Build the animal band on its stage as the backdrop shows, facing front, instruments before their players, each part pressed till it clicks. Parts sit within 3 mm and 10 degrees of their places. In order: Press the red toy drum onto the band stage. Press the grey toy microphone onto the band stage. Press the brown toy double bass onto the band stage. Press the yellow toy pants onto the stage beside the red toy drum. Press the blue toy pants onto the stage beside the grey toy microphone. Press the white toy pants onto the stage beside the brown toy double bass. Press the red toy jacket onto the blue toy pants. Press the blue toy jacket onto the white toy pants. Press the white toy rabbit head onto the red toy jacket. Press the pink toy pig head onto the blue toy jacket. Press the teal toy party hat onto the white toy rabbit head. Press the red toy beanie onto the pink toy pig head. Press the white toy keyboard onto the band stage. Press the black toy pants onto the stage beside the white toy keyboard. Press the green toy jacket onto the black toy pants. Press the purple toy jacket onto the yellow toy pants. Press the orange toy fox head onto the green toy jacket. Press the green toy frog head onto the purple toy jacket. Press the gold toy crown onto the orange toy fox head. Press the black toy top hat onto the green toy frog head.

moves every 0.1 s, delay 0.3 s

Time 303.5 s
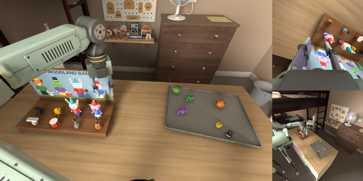C542 R472593356499600500405499470042e426542279 E505542

R567525515501524499500
R566525516501523499500
R565524518500523499500
R565522520500523499500
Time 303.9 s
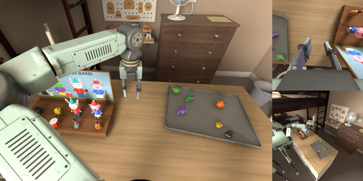C542 R500601360499600499400499504042e435545298 E505542

R564521521501523499500
R564518523501523499500
R562516524501522500500
R563514525501523500500
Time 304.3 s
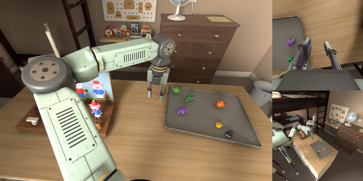C542 R528611368500600499407500537042e453551319 E505542

R563512526501523499500
R558510526501523499500
R548508523501522499500
R535506517501518499500
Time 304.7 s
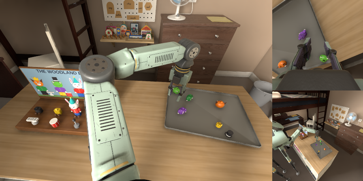C542 R555618377499600499425500566042e477557333 E505542

R522504512502512499500
R509502507502506500500
R502501504
hold
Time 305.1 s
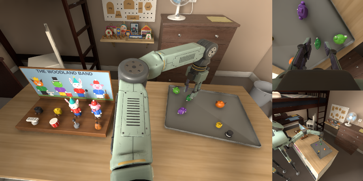C542 R577622386500600499450501587042e501563338 E505542

R500500501500500499500
hold
R499500500500500500500
hold
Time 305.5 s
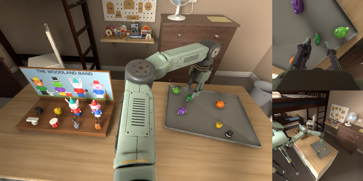C542 R579622388500600500455500589042e504563338 E505542

R500501500
R500506501
R500512501
R500517501
R500518500
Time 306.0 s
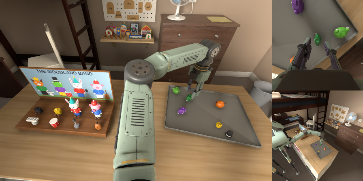C542 R579622388500600500455500589042e504564338 E505542

R500515500
R500512500500500500473
R500507500
R500503500
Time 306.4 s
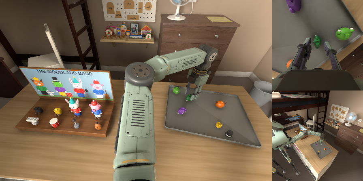C542 R579629388500600500455500589042e504567339 E505542

R500501500
hold
hold
hold
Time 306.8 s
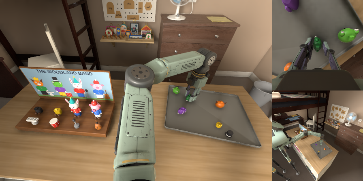C542 R579632388500600500455500589029e504568339 E505542

R500499500
R500496500
R500487500
R500479500
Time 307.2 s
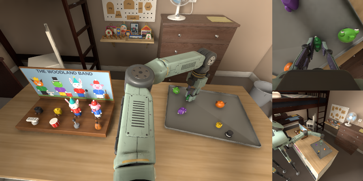C542 R579632388500600500455500589024e504568339 E505542

R500475500
R500477499
R500485500
hold
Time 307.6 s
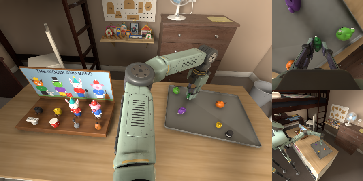C542 R579627388500600500455500589024e504566339 E505542

hold
hold
hold
R494497496500501500500
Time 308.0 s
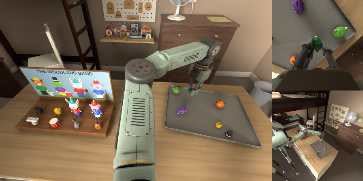C542 R579621388500600500455500589024e504563338 E505542

R485494493500502500500
R470492487500503500500
R457492481499504500500
R446493477499505500500
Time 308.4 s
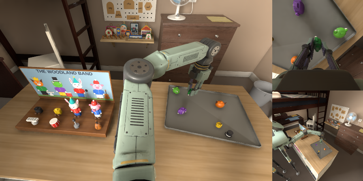C542 R578620387500600500456500590024e503562338 E505542

R440494475499505500500e436496483
R436493475499505500500e435499478
R435493476499505500500e439498473
R433492477499505501500
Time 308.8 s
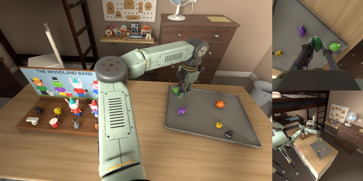C542 R558617379500600501462499592024e483559335 E505542

R433491478499505501500
R435488480499505500500
R433485482499505500500
R432482483499505501500
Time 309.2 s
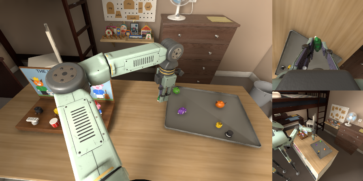C542 R531614369500600501469499595024e456558323 E505542

R432480484499505501500
R432477486499505501500
R431475487499505501500
R430474489499505501500e479490454
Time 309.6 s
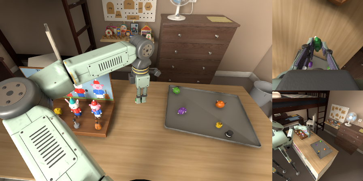C542 R503607361501600501476499597024e435557305 E505542

R429473491499505500500e485484455
R430474493500505500500e489489462
R430477494500505501500e491496469
R431484496500505501500e494496475
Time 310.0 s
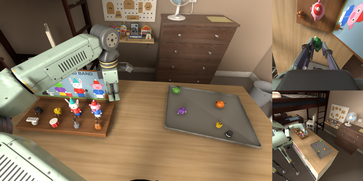C542 R474597356500600500483500599024e424555285 E505542

R430489498500505501500e498489477
R432497499500505501500e498495484
R432505501500505501500e496506492
R430518504500505501500e495514498
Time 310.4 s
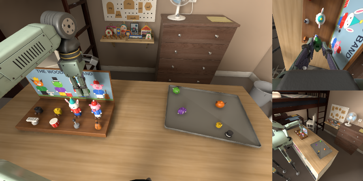C542 R447589354501600500490500599024e419552271 E505542

R430529506500505501500
R430539507500505501500
R433543509501505501500
R438545510501505501500
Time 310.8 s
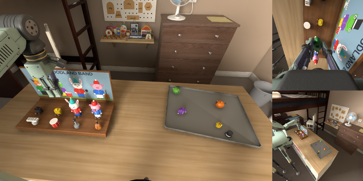C542 R415592354501600500498500600024e418553267 E505542

R448539510500505502500
R462529507500504502500
R477518505
R489508503500501501500
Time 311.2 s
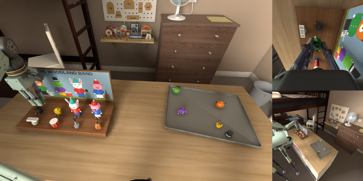C542 R387610357502600500506500600024e417563273 E505542

R497502502500501501500
hold
hold
R500504501
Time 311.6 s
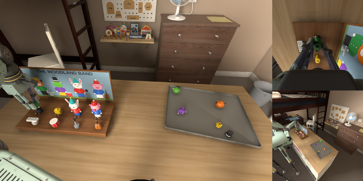C542 R378616359501600500509500600024e418567279 E505542

R500507501
R500509500
R500508499
R500510500
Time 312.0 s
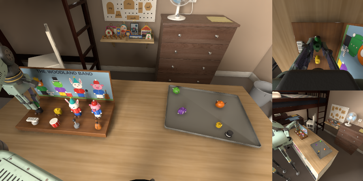C542 R378617359500600500509500600024e418567279 E505542

R500509500
R499509500
R499508500
R499504500
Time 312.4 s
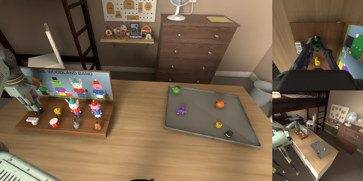C542 R379619359500600500509500600024e418568279 E505542

R499500500
R499499500
hold
hold
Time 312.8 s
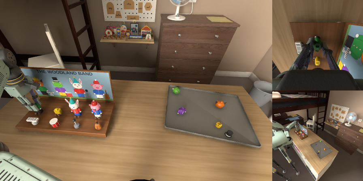C542 R379619359500600500509500600024e418568279 E505542

R499498500500500500510
R499498500500500500506
R500499500
hold
R500493500500500500509
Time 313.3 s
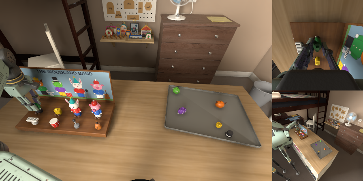C542 R378619359500600500509500600027e418568279 E505542

R500481500
R503471500
R507468499
R517469497500499500500
